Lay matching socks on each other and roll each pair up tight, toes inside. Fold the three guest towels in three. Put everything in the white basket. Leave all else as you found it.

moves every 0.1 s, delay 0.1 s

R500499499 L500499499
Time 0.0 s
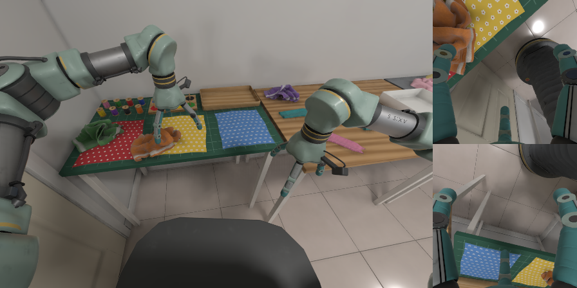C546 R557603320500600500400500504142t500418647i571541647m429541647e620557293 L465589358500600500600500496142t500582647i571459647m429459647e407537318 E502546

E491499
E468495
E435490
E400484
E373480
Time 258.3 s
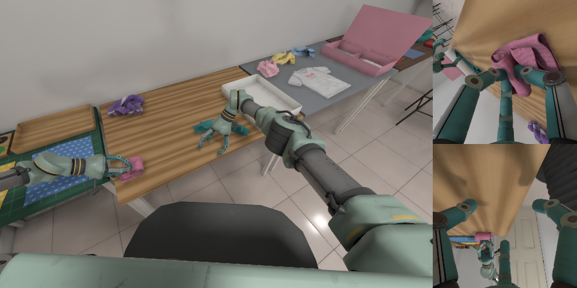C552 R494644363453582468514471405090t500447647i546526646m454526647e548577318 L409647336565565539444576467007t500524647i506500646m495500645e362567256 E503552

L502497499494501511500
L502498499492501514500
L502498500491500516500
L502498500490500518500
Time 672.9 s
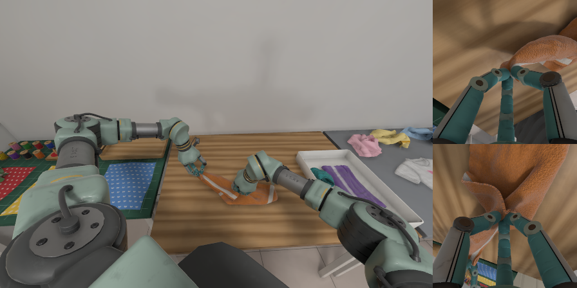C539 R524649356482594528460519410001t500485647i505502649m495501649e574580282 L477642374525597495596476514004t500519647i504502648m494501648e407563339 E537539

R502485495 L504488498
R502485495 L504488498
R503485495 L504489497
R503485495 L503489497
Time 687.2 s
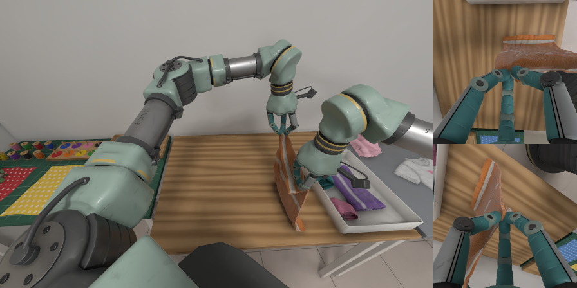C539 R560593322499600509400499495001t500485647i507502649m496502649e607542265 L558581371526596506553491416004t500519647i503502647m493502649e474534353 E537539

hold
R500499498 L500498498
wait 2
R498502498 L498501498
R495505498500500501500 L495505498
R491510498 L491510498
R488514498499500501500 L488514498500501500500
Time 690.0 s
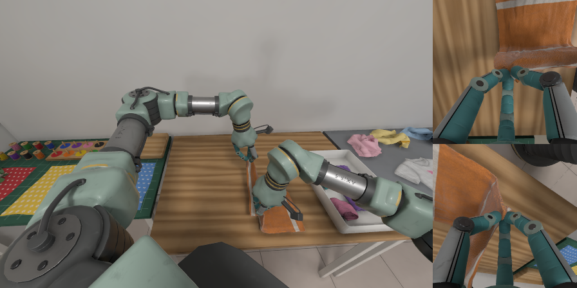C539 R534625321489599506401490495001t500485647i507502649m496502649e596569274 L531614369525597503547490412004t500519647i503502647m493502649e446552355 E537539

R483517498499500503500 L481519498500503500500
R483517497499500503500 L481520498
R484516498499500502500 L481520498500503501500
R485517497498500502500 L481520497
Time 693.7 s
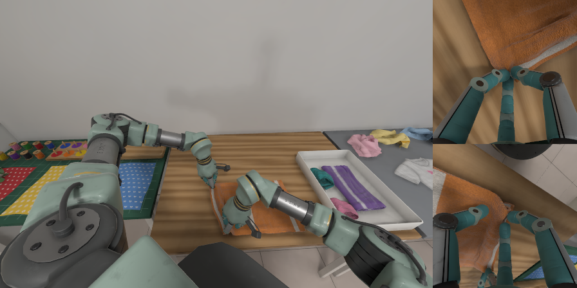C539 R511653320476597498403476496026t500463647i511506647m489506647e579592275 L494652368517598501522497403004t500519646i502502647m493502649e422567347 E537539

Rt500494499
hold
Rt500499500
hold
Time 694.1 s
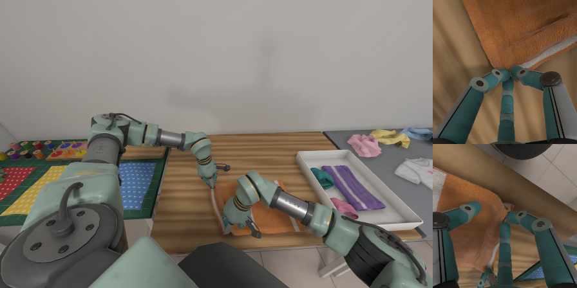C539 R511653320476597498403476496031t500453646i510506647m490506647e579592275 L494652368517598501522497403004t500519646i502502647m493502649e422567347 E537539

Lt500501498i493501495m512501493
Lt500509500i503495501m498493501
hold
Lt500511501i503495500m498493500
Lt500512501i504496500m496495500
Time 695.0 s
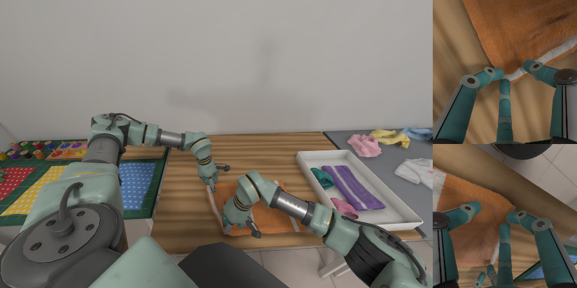C539 R511653320476597498403476496031t500453646i510506647m490506647e579592275 L494652368517598501522497403028t500540647i510494648m488493649e422567347 E537539

Lm501501498
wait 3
R500493498 L500493499
R500488498 L500488499500498500500
R501481498501499499500 L501481499500497501500
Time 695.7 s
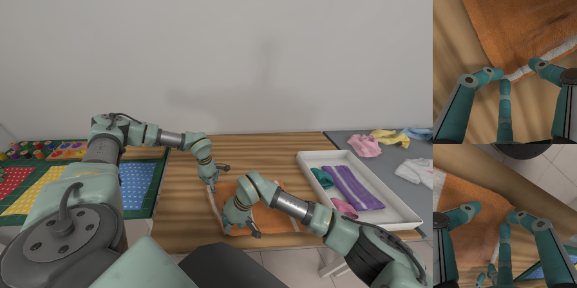C539 R511652320476597498403476496031t500453646i510506647m490506647e579592275 L494652368517598501522497403031t500547646i510494647m490494646e422567347 E537539

R502477499 L502477499499495501500
R503477499501499498500 L504477500499492502500
R504480499 L505480500498489502500
R506485499500500497500 L509484500498485502500
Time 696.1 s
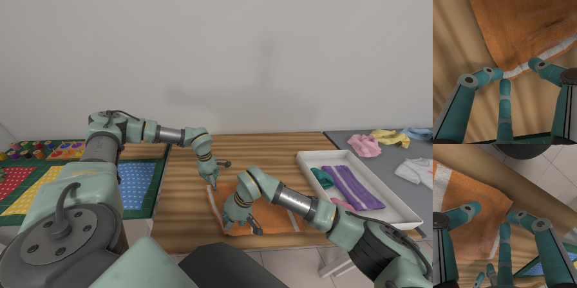C539 R511647320477597499403477495031t500453646i510506647m490506647e580588276 L495647368517599501527496404031t500547646i510494647m490494646e422564348 E537539

R508488499500500497500 L513488500498482502500
R512490499500500497500 L517490500497480502500
R515491499501500497500 L521492500497479502500
R518493499500500497500 L523492500497479502500
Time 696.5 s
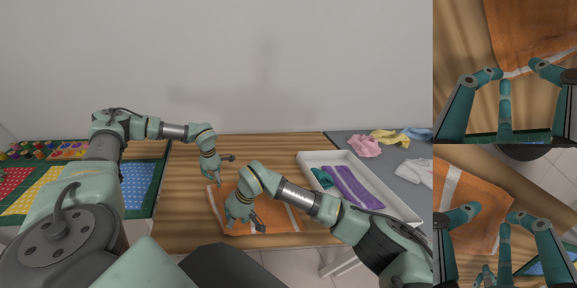C539 R513643320480598499402480495031t500453646i510506647m490506647e581584277 L498643368514599501543495410031t500547646i510494647m490494646e425563349 E537539

R519494499500500497500 L526493500498479502500
R521495500500500496500 L528493500498479502500
R521495500 L529495500498479502500
R521496500501500496500 L530496500498479502500
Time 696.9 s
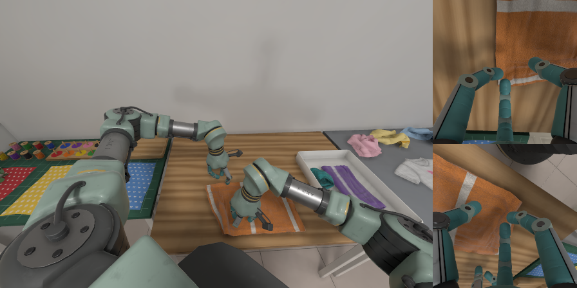C539 R519641320483599499402483495031t500453646i510506647m490506647e584581277 L505641369512599501562493422031t500547646i510494647m490494646e432564352 E537539

R521496499 L529497500498479502500
R521497499500500496500 L528497500498479502500
R520498499500500496500 L527498500498479502500
R519500500500500496500 L527499500498479502500
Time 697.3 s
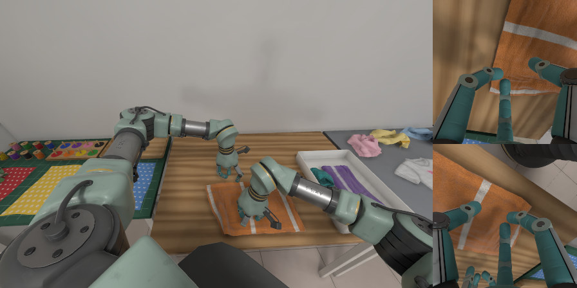C539 R526640320486599500401486495031t500453646i510506647m490506647e588579276 L514640369509600501578493438031t500547646i510494647m490494646e442565354 E537539

R519502500500500496500 L526501500499479503500
R519503500501499496500 L527503500499479503500
R519504500501499496500 L527504500499478503500
R519505500501499496500 L528505500499479502500
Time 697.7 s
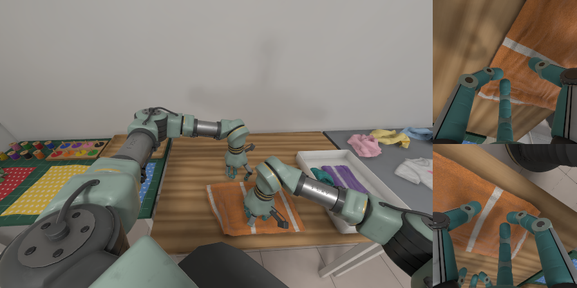C539 R532641321491600499401491495031t500453646i510506647m490506647e590577275 L522641370506600501590495457031t500547646i510494647m490494646e451566355 E537539

R520507500500500496500 L528506500500479502500
R520508500500500496500 L528508500500479502500
R520509500500499496500 L528509500500479503500
R519509500 L527509500499480503500
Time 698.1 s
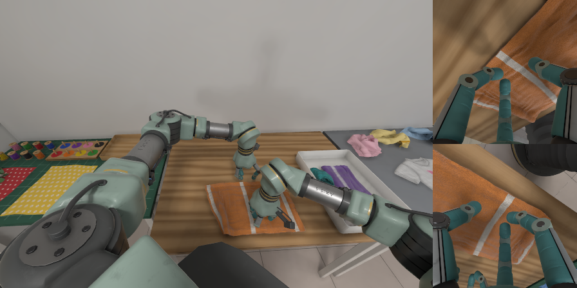C539 R538643321495600500400495494031t500453646i510506647m490506647e592577274 L531643370504600501598497479031t500547646i510494647m490494646e461569355 E537539

R517509500500499497500 L525509500499482502500
R515508499 L521508500499485502500
R512507499501500497500 L516506499500488501500
R508504499 L511503499500492501500
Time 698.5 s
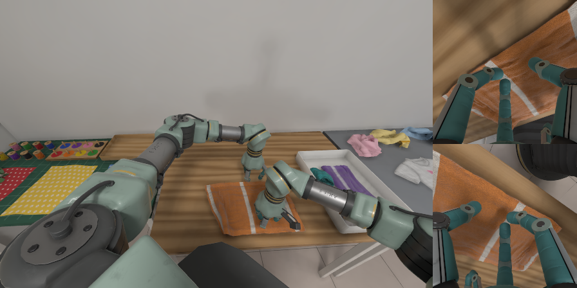C539 R543646321498600500400498493031t500453646i510506647m490506647e594577273 L538646371501600500600499499031t500547646i510494647m490494646e471572354 E537539

hold
R501499498500500500500
R500499498
hold
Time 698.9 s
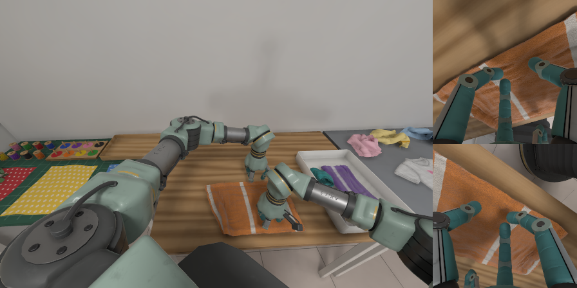C539 R545648322500600500400500493031t500453646i510506647m490506647e594577272 L541648371500600500600500506031t500547646i510494647m490494646e474573353 E537539

R500499499
L500499498
R501500499 L501500498
R502501498 L502501498
R504504498 L503503499500499500500
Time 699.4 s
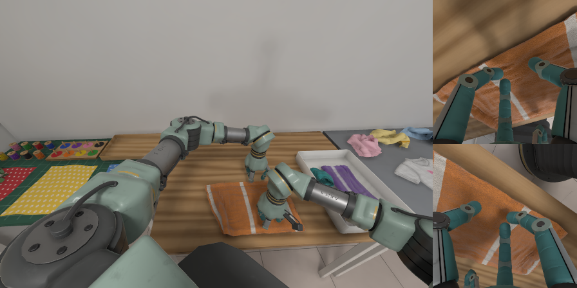C539 R545648322499600500400499493031t500453646i510506647m490506647e594578272 L541648371500600500600500506031t500547646i510494647m490494646e474573353 E537539

R505506497 L504505499
R506507497 L505507498
R506508497500499500500 L506509498501499500500
R506509497 L505510498
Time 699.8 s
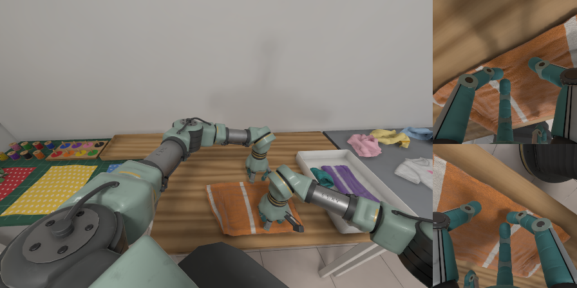C539 R547650321499600500400499493031t500453646i510506647m490506647e595579271 L542650371500600500600500507031t500547646i510494647m490494646e476574352 E537539

R505510498 L504510498
R505510498 L503510498500499500500
R504511498 L503510498
R503511498500500499500 L503510499
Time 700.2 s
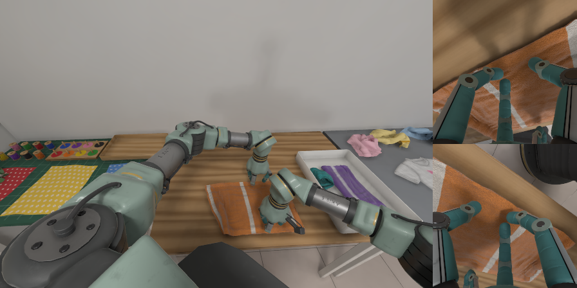C539 R548653321499600500400499492031t500453646i510506647m490506647e595581270 L544653371500600500600500508031t500547646i510494647m490494646e478576351 E537539

R502511498 L502510499
R502510499 L501510499
R501509499 L501509498
R501507499 L501507498
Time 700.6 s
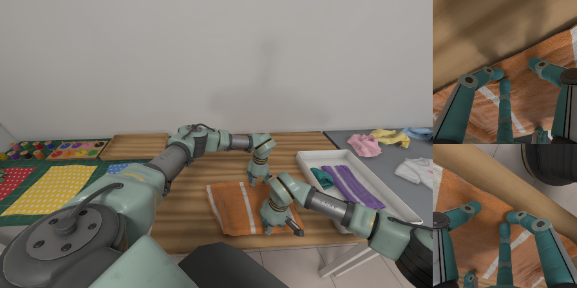C539 R549657321500600500400500492031t500453646i510506647m490506647e595583270 L544657371500600500600500508031t500547646i510494647m490494646e479578350 E537539

R500506499 L501505498
L500503499
hold
hold
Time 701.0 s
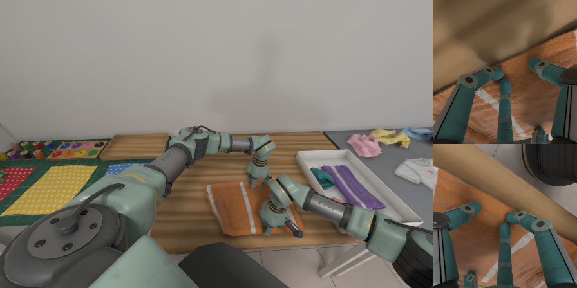C539 R549659321500600500400500492031t500453646i510506647m490506647e594584270 L545659371500600500600500508031t500547646i510494647m490494646e480580350 E537539

hold
R500500498t500505500i495497500m505497500 L500500498t500495500i496502500m504502500
hold
R500501498m505497499 L500501498i496502500
Rt500505500i494497499m506497499 Lt500496500i495503500m504502500
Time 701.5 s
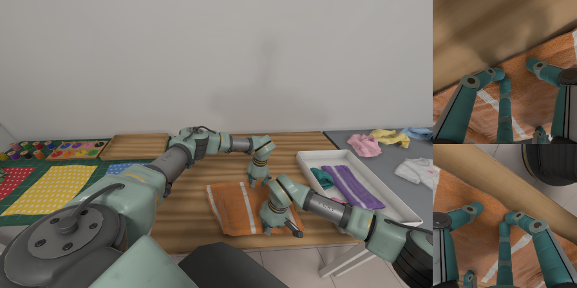C539 R549659321500600500400500492024t500457646i508504647m492504648e594584270 L545659371500600500600500508025t500543646i508496647m492496647e480580350 E537539

R501502499t500505500i494497499m506497499 L500502498t500496500m505502500
Ri494497499 Lt500496500i495503499m505502500
Rt500505500i498499499m506497499 Lt500496500i494503499m505503499
Rt500505500 L500502498500500500500t500496500i498501499m506503499
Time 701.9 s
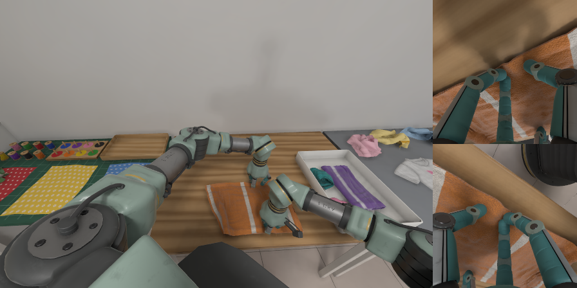C539 R549659321500600500400500492018t500462646i506502648m494502648e594584270 L545659371500600500600500508019t500539646i506498648m494497648e481580350 E537539

Rt500505500 Lt500496501
Rt500505500 L500502498t500496500
R501501498t500505500 Lt500495500
Rt500505500 L500501499t500494500
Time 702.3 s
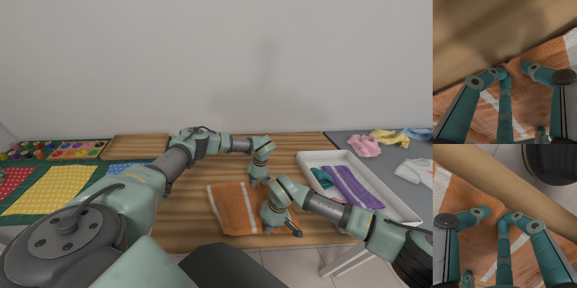C539 R549659322500600500400500492013t500468647i507503648m496500648e595585270 L545659371500600500600500508015t500534647i507498648m496498648e481580350 E537539

R501502498t500505500
Rt500505500 Lt500495500
Rt500505500 Lt500494500
Rt500505500 Lt500494500
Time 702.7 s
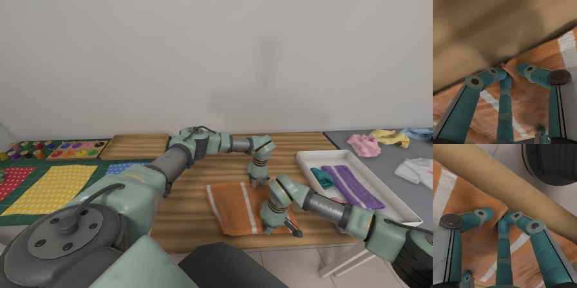C539 R549659321500600500400500492010t500473647i507503648m496500648e594584270 L545659371500600500600500508011t500528647i507498648m496498648e481580350 E537539

Rt500505500 Lt500494500
Rt500505500 Lt500494500
Rt500506500 Lt500494500
Rt500506500 Lt500494500
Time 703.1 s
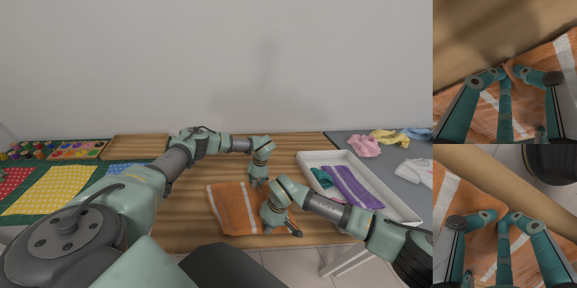C539 R549659321500600500400500492006t500479647i507503648m496500648e594584270 L545659371500600500600500508007t500522647i507498648m496498648e481580350 E537539

Rt500506500 Lt500493499
Rt500507499 Lt500493499
R501501498t500503499i496499498 L499502499t500493499
Rt500509496i488493493m512494493 Lt500497499
R500502498t500515493i480489487m520490486 Lt500491496i487506493m513507492
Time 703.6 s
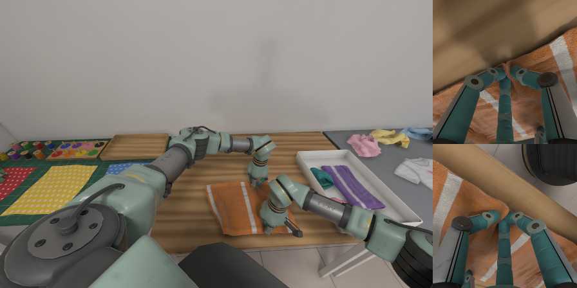C539 R549659321500600500400500492004t500482648i507504648m496501648e594584270 L545659371500600500600500508004t500517648i508497648m496497649e480580350 E537539

Rt500520490i474486481m526486480 Lt500485492i479510486m520512485
L499501498t500480490i474513481m526515480
Rm525487480 L499501498t500481490
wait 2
R501498498 L499497499
R501493498 L499493499
R501486498t500519490 L499486499
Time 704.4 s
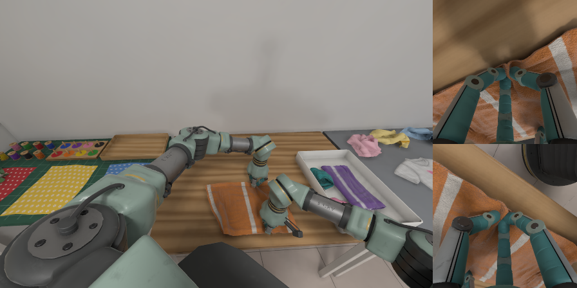C539 R549659321500600500400500492002t500484647i506502648m497500648e594584270 L545659371500600500600500508002t500516647i507498648m497499648e480580350 E537539

R500479499 L500479499
R499474499500499501500 L500473499
R499470499 L500470499
R500469500 L499469500
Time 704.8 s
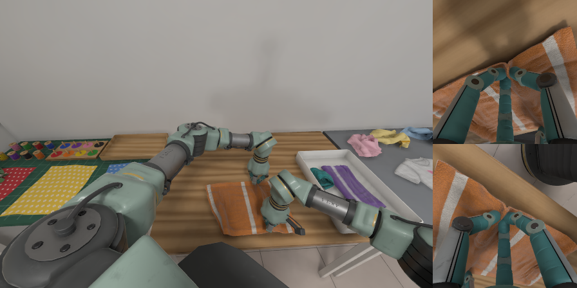C539 R549654321500600500400500492002t500484647i506502648m497500648e595581270 L545653371500600500600500508002t500516647i507499648m497499648e479577351 E537539

R500468500 L500468501
R500468501 L500468501
R499468501 L500467501
R499468501 L499468501
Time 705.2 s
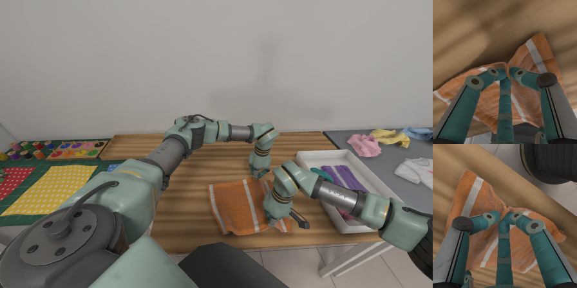C539 R549644322500600500400499491002t500484647i506502648m497500648e597575271 L545644372500600500600500509002t500516647i507499648m497499648e478571352 E537539

R499469501 L499468502
R499468502 L499468503
R499469503500501500500 L499468503500501500500
R499468504 L499468504
